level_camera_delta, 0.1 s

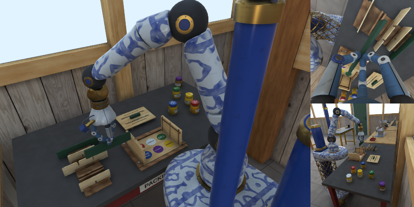R -200 507 593, 0 100 -1, -55 1 84, 2, tips 0 -12 146, 6 5 145, -5 5 144. Base. Camera 660, -2 52 86, 100 5 0

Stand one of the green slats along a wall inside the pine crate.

R554500519499501498498t500512494i489492493m511492493 B500500500
